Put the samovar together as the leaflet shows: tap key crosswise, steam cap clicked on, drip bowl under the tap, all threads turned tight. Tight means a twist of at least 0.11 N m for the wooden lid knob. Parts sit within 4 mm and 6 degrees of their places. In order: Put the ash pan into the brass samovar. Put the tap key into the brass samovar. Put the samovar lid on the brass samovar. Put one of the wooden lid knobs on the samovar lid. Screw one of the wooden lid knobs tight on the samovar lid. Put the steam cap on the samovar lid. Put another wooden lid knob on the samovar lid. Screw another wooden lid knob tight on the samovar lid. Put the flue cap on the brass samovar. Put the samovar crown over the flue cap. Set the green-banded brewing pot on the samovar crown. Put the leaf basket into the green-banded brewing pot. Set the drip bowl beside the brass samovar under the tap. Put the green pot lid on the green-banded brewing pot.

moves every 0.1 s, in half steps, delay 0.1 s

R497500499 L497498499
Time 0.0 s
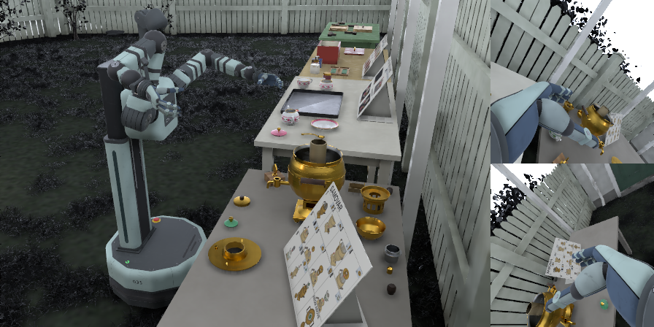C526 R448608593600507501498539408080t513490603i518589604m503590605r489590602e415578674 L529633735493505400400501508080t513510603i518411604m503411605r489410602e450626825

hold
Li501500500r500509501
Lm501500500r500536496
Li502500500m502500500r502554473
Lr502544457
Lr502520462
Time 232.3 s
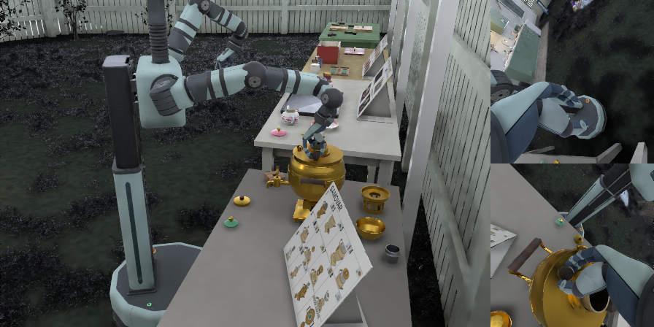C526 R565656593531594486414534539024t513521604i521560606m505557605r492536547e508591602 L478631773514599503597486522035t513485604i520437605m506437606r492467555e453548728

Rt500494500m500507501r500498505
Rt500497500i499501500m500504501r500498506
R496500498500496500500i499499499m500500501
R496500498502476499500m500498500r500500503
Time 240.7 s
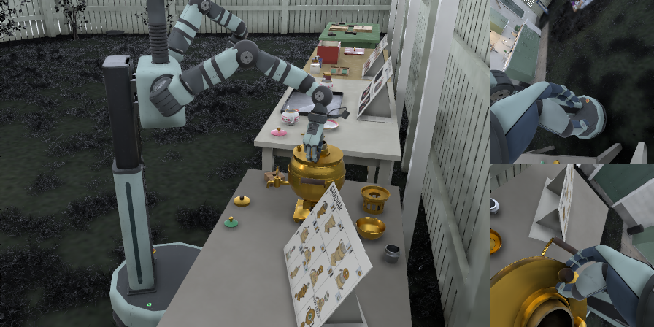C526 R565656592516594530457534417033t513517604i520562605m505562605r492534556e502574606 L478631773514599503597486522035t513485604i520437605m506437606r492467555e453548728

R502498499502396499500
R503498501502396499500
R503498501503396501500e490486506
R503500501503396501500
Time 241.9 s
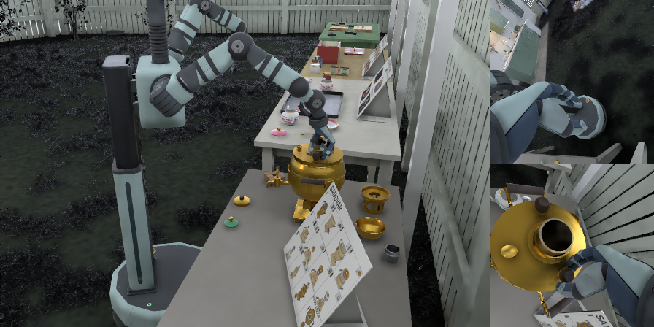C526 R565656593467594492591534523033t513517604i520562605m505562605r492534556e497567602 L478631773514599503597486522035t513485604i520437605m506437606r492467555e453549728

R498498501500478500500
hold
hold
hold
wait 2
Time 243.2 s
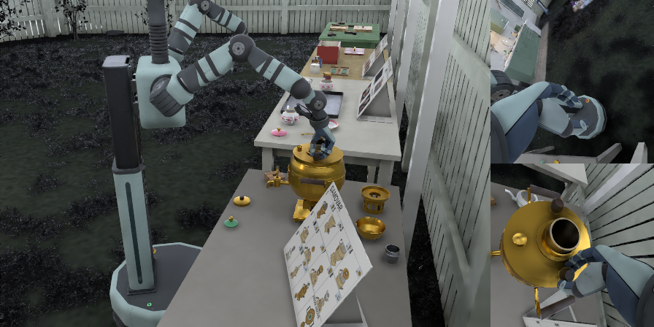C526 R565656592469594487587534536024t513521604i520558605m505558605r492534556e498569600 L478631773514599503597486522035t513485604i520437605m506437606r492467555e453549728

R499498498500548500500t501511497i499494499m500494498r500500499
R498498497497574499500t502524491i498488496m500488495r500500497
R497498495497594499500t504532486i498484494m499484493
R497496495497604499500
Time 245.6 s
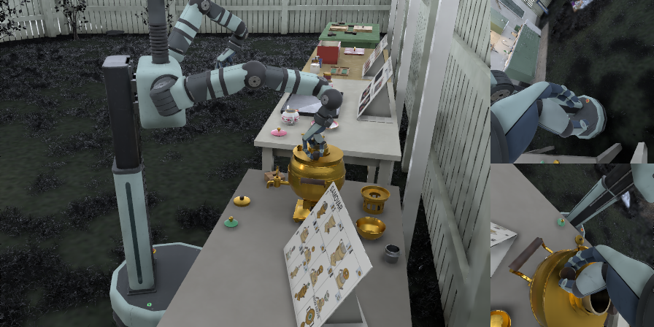C526 R565656592532594486414535538018t512524604i520555605m506556605r491536546e508590601 L478631773514599503597486522035t513485604i520437605m506437606r492467555e453548728

Rt504526489i498487495
hold
Rt502514496i499493498m499493497
R497498499500500500500t499500500i500500501m500499500
Rt500499500i500501500m500501500
R496498500
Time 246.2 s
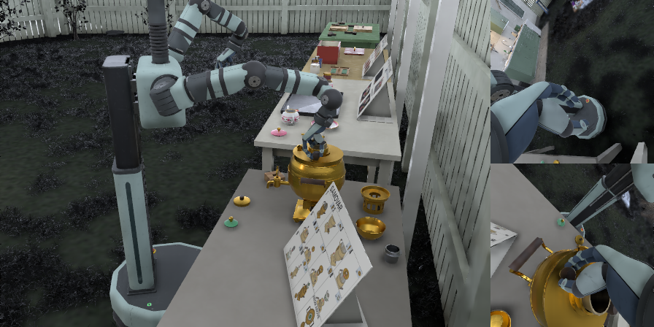C526 R565656592532594486414534537020t512523604i520556605m505556605r491536546e508590601 L478631773514599503597486522035t513485604i520437605m506437606r492467555e453548728

Rt500500499i500500499m500501500
Rt500499500i500501500
Rt500495500i500504500m500505500
Rt500494500i500506500m500506499r500499504
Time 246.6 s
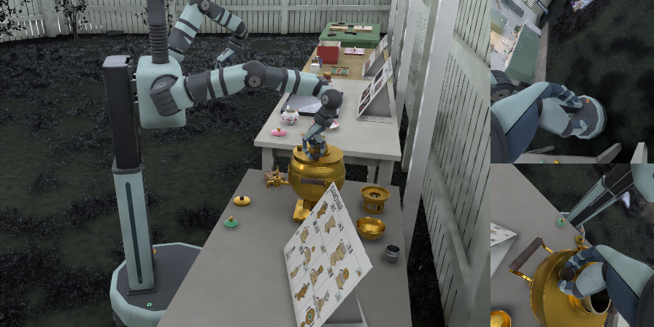C526 R565656592532594486414534537024t512521604i520558605m505558605r491536546e508590601 L478631773514599503597486522035t513485604i520437605m506437606r492467555e453548728

Ri500504500m500505500r501497505
Rt500498500i500501500m500501500r501498506
R496500498500486500500r500499505
R496500498500462500500t500501501r500500504
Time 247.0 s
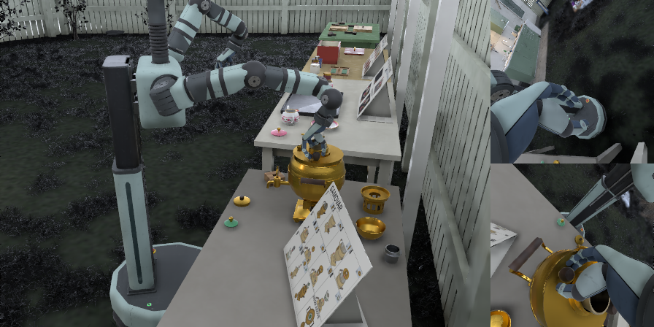C526 R565656592532594486414535537035t512516604i520563605m505564605r492534551e508590601 L478631773514599503597486522035t513485604i520437605m506437606r492467555e453548728

R493498497501434502500m500499500
R494498494503410501500
R496498493502394499500
R497498495502390499500
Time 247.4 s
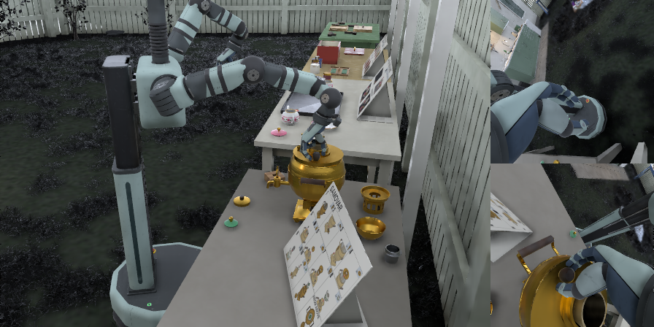C526 R565656592534594505407534486033t512516605i520562605m505562605r492534555e506582604 L478631773514599503597486522035t513485604i520437605m506437606r492467555e453548728

R498498497503390501500
R500498496503390501500
R501498494502390499500
R502498496502390499500
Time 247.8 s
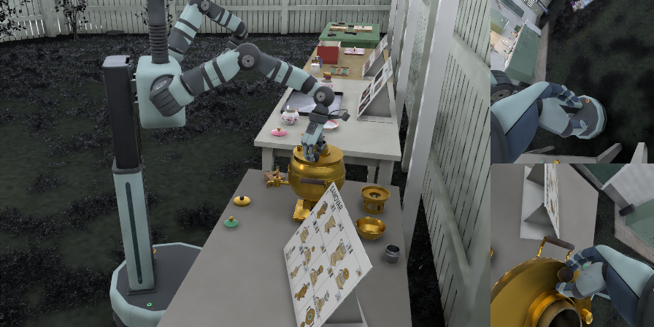C526 R564656592521594527440534427033t512517605i520562605m505562605r492534555e502576606 L478631773514599503597486522035t513485604i520437605m506437606r492467555e453548728

R502498499500402500500
R500498500500422500500
R500498500502448499500
R499498498502478499500
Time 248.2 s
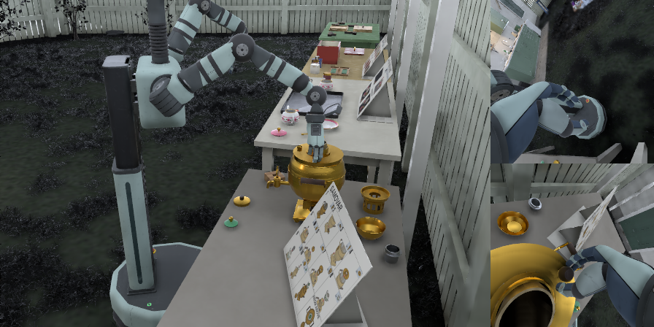C526 R564656592499594534503534406033t512517605i520562605m505562605r492534555e498569608 L478631773514599503597486522035t513485604i520437605m506437606r492467555e453548728

R498500497500496500500
hold
hold
R498498501t500504500i500497500m500497500
Rt500506500i500495500m500495500
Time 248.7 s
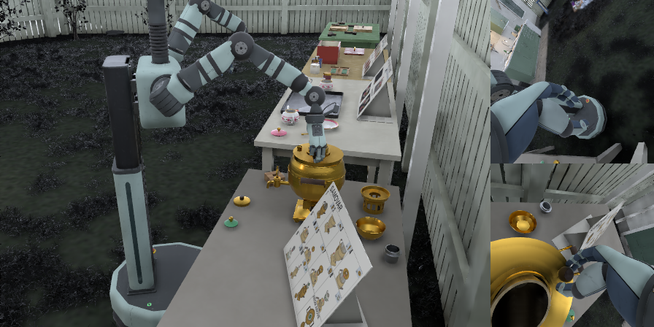C526 R565656592495594533513534407033t512517605i520562605m505562605r492534555e498568607 L478631773514599503597486522035t513485604i520437605m506437606r492467555e453548728

R498498501i500495500
R500498500500504500500t500506500i500495500m500495500
R497498499500522500500t500501500i500501500m500495500
R496498500500546500500t501506498i499497499m500498499
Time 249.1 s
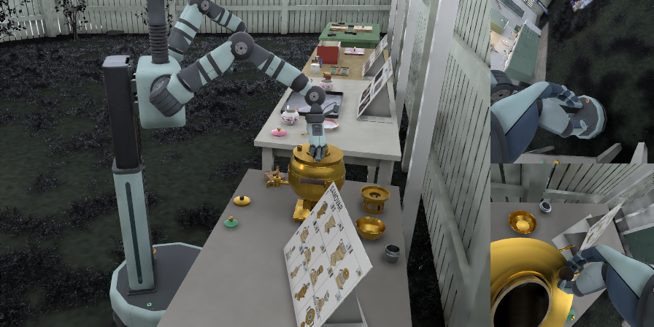C526 R565656592496594534512534407024t512522605i520558606m505558605r492534555e498569607 L478631773514599503597486522035t513485604i520437605m506437606r492467555e453548728

R496500500500574500500t503519494i499491498m500493497r500500498
R496500500499592498500t504526490i498486496m499490495
R493498500497600499500t504526490i498486496r500500497
R493498500497602499500t505527488i498484495m500490496
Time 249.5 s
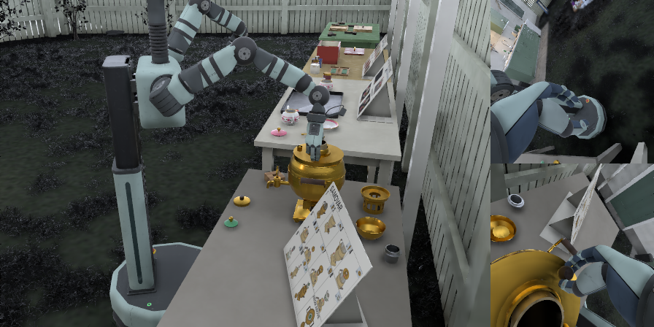C526 R565656593513594532466534413019t511524604i520558605m505555604r492534554e501573607 L478631773514599503597486522035t513485604i520437605m506437606r492467555e453548728

R496498500499602498500t506530487i498482494m500489496r500500498
R496498500499602498500t506531485i497481493m500488495r500500498e520542490
R496498500500602500500r500500498
R496498500500598500500t507530486m500489495r500500498
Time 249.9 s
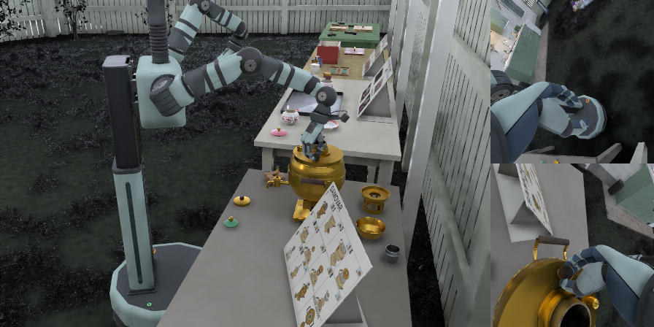C526 R565656593531594514415534461018t511525604i521558605m504554604r492534551e505581605 L478631773514599503597486522035t513485604i520437605m506437606r492467555e453548728

R497498499499582498500
R497498499499562498500t507529487i498482494r500501498
R496498498500534500500
R496498498500512500500
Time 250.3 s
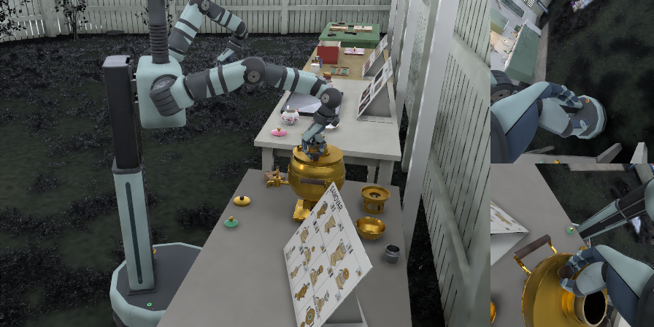C526 R565656593534594494408534517018t512525604i520558605m504554604r492534549e507588603 L478631773514599503597486522035t513485604i520437605m506437606r492467555e453548728

Rt505528487m500490496r500501499
hold
Rt504521492i498486496m500493497
Rt502507498i499495499m500497499
Rt500499500i500501500m501500500r500499501
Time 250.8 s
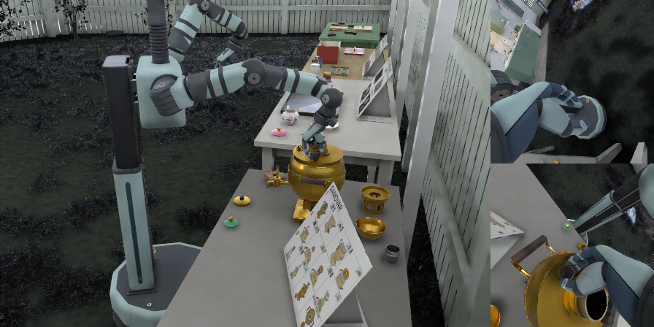C526 R565656593533594492409534523018t511525604i520558605m504554604r492536547e508589603 L478631773514599503597486522035t513485604i520437605m506437606r492467555e453548728

Rm500501500
Rm500501500
Rt501500500i500501500m500501500
Rt501498500i500503500m500503500
Rt501493500i500505500m501507501r500500502
Rt501492500m501508501r500499504
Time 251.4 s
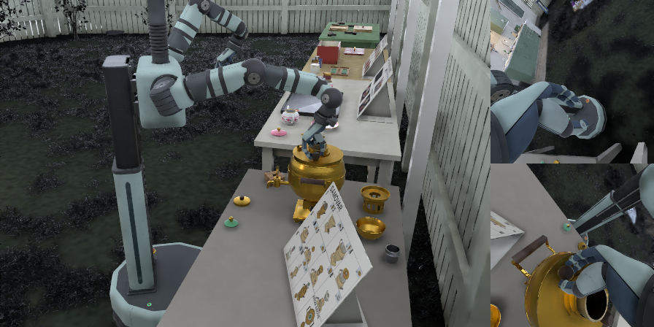C526 R565656593533594492409534522024t511522604i521561606m504557604r492535548e508588602 L478631773514599503597486522035t513485604i520437605m506437606r492467555e453548728

Rt501495500i499501500m501505501r500499505
R494500499500496500500t501499500i499498499m501501500r500499504
R496500498500478500500i500497500m500499500r500500503
R498498497501456502500r500500502
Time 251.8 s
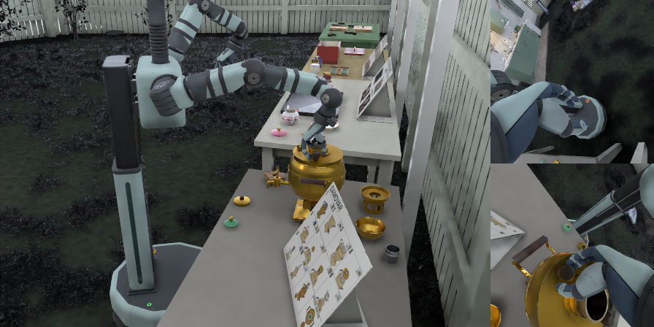C526 R565656593533594492408534521035t512516604i520564605m505564605r492534553e508588602 L478631773514599503597486522035t513485604i520437605m506437606r492467555e453548728

R496498498500432504500m500499500
R497498495500416504500
R497498495500410504500
R497498495500408504500
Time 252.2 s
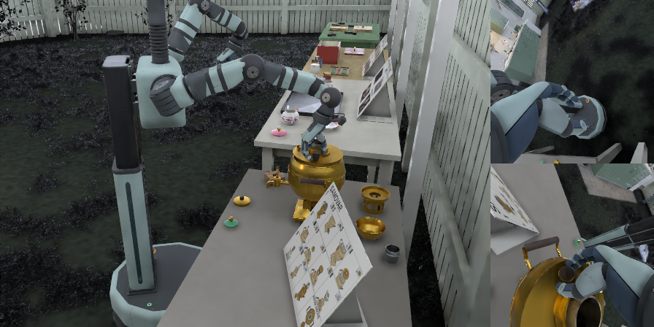C526 R565656592531595507408532477033t513516604i520562606m505562605r492534555e506584606 L478631773514599503597486522035t513485604i520437605m506437606r492467555e453548728

R500498496498408504500
R501498497498408504500
R501498497498408504500
R501498497497408502500
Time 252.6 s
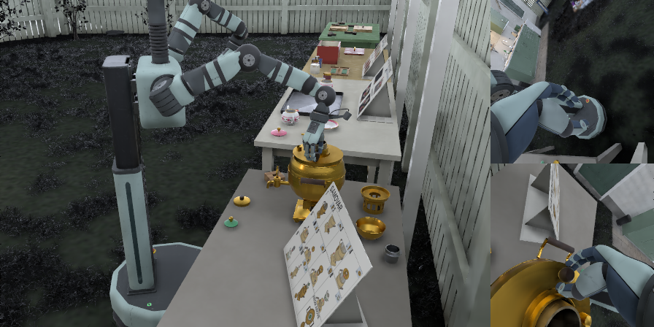C526 R565656592517596522443528422033t513516604i520562606m505562605r492534555e503577611 L478631773514599503597486522035t513485604i520437605m506437606r492467555e453548728

R499500498498408501500
R499500498497408499500
R502498499497408499500
R501498502497406499500e481478514
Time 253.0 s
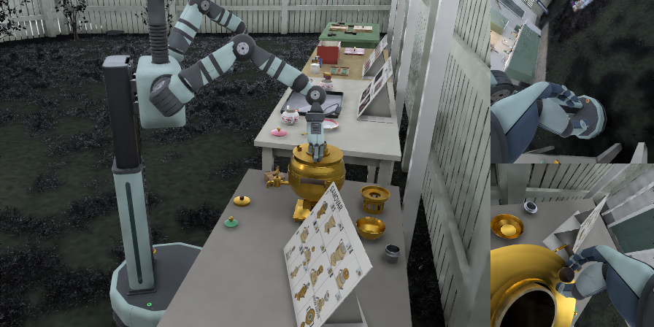C526 R565656592498597524506524403033t513516604i520562606m505562605r492534555e498570614 L478631773514599503597486522035t513485604i520437605m506437606r492467555e453548728

R500498500498408497500
R498498501498408497500
R498498501498408497500
R498498501500408496500
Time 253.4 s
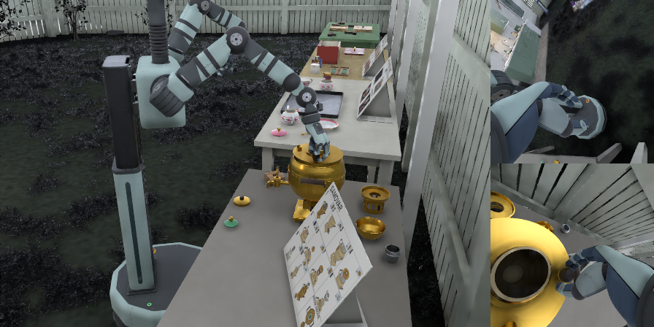C526 R565656593486598515568521429033t513516604i520562606m505562605r492534555e494565615 L478631773514599503597486522035t513485604i520437605m506437606r492467555e453549728

R498500501501406494500
R498500501501406494500
R497500502502408496500
R497498502502410496500
